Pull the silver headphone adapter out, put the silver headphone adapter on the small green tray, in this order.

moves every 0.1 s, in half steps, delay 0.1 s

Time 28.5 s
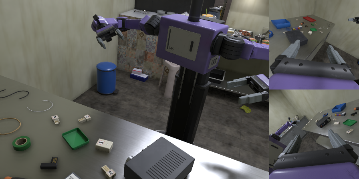C530 R483586516546515412415538462094e487593641 L601595424405530495494497600094e701581496

hold
B504500506
B513500520
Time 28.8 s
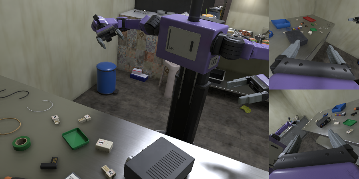C530 R483586516546515412415538462094e487593641 L601595424405530495494497600094e701581496

B526501539
L499504494 B537502556
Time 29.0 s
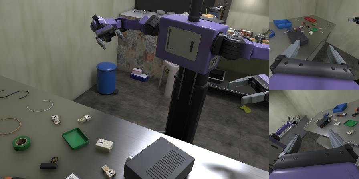C530 R483586511548515414417537459094e485593638 L604595423405530492491498600094e701581496

R496504488 B544502564
B544502564
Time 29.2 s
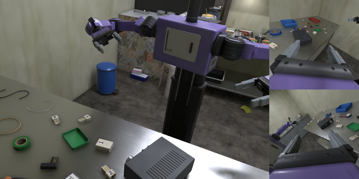C530 R482586496555515418420538453094e475593625 L610595417406530484483498598094e701581499

B539502556
B528501543
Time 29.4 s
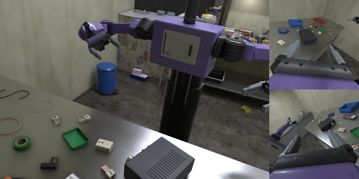C530 R482587478562515423425538446094e464592607 L617596411408530476474497597094e700581502

B515500522
L502496506
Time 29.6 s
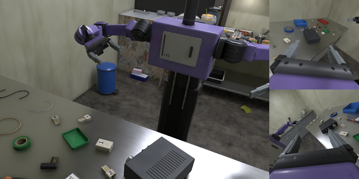C530 R484587468567515427428538442094e457592593 L622596409409530471469497595094e700581504

R501496510 L498496507
hold
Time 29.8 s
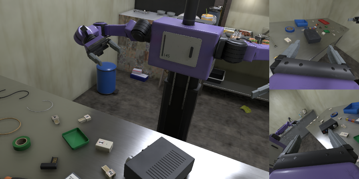C530 R484586468567515427428538442094e456592590 L622596409409530471469497595094e700581505

R498500501 L498500499
hold
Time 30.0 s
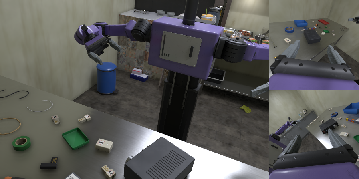C530 R484586469567515427428538442094e456593591 L622595410409530471469498595094e700581505

hold
hold
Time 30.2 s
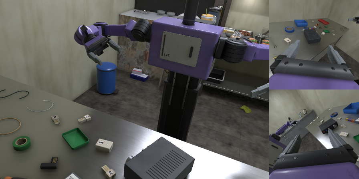C530 R484586468567515427428538442094e456593591 L622596409409530471469497595094e700581504

hold
hold
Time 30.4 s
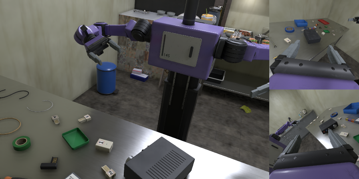C530 R484586469567515427428538442094e456593591 L622595409409530471469497595094e700581504

hold
R506508492501500504500
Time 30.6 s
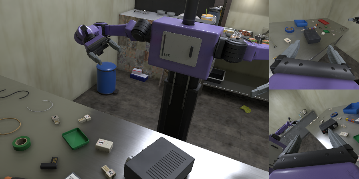C530 R484586468567515427428538442094e456593591 L622595409409530471469497595094e700581504

R513518482501498510492
R528536461502496522500
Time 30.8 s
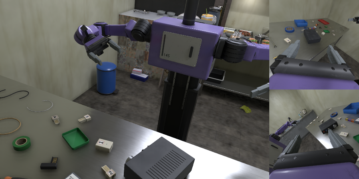C530 R484587468567516427428537442092e456592591 L622595409409530471469497595094e700581504

R541554440503496532494
R553574424506496542500
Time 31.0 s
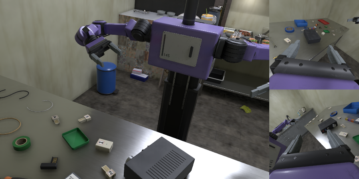C530 R486589465567520428426533441080e455590589 L622595409409530471469497595094e700581504

R558586414508496550493
R561592409507494554500e475368372
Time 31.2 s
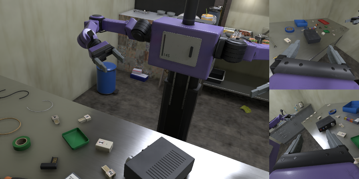C530 R490595459565528429424526441073e452581584 L622595409409530471469497595094e700581504

R563592407507494554493e485392356
R566592406507494554500e497418345
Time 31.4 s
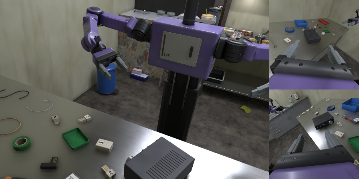C530 R495602452561539431422516440066e449569575 L622595409409530471469497595094e700581504

R566590404505494553493e515416335
R566590406505494553500
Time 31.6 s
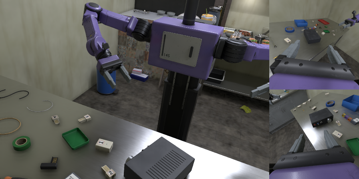C530 R499609445556549433421506439059e448562564 L622595409409530471469497595094e700581504

R564590406505494553494
R561594409505494555500
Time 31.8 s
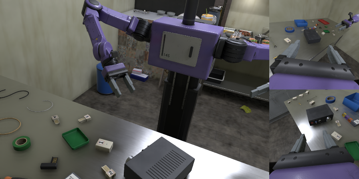C530 R505616438550557435422496437053e450556551 L622595409409530471469497595094e700581504

R558596412505494555494
R549596419505494553500
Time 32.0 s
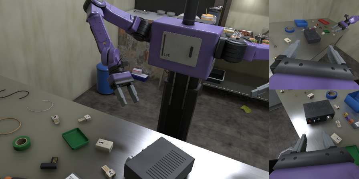C530 R509623431543565437425487436047e456548536 L622595409409530471469497595094e700581504

R543590427506494548500
R532572445503496539500
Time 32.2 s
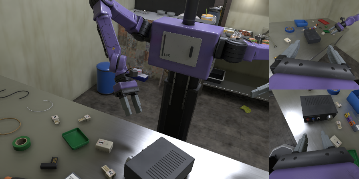C530 R513631424534571438429477434047e467541522 L622595409409530471469497595094e700581504

R522552460502498529500
R513530480
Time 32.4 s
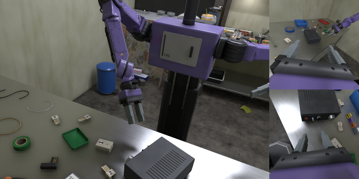C530 R516637420528575440432471432047e478537512 L622596409409530471469497595094e700581504

R505516490500500508497
R501506498501500504497
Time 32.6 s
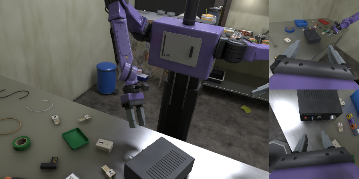C530 R517639418524576440434468432047e485536507 L622596409409530471469497595094e700581504

hold
R500500500500500500500
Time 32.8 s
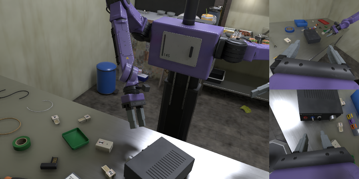C530 R517639418524577440434468432044e487536506 L622595409409530471469497595094e700581504

hold
hold
hold
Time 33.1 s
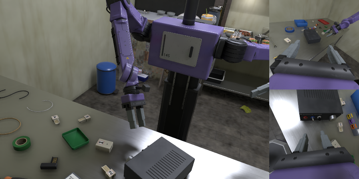C530 R517639418524576440434467432044e487536506 L622595409409530471469497595094e700581504

R504506493500500500496
R511512482500500500482
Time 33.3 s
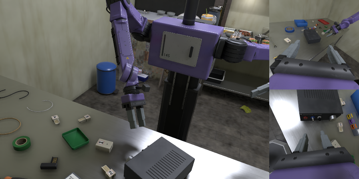C530 R517639418524576440434468432044e487536506 L622595409409530471469497595094e700581504

R523526464
R534536446500502500493
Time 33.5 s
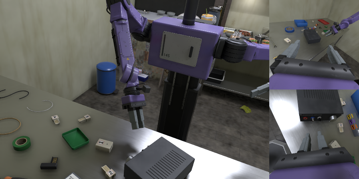C530 R518640417524576440434468432026e488537505 L622595409409530471469497595094e700581504

R539542439
R540540438
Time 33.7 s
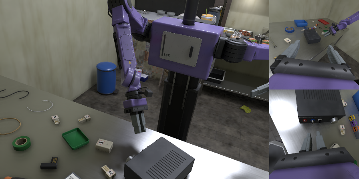C530 R520643412524577440434468432019e490539502 L622595409409530471469497595094e700581504

R533534449
R528526461
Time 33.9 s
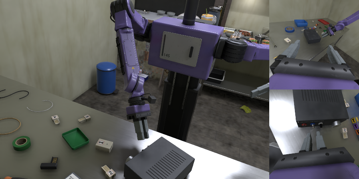C530 R524646408523577440433468433019e493543498 L622595409409530471469497595094e700581504

R519520472
R514516477
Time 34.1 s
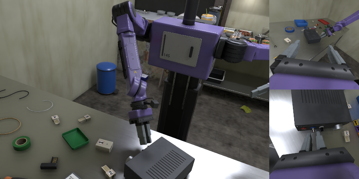C530 R526649404523577440433468433019e495547495 L622595409409530471469497595094e700581504

hold
hold
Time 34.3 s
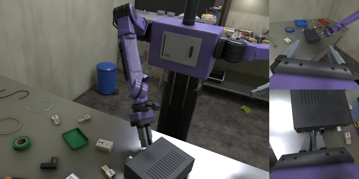C530 R527650403523577440433468433019e496549494 L622595409409530471469497595094e700581504

hold
R500500500500500500481
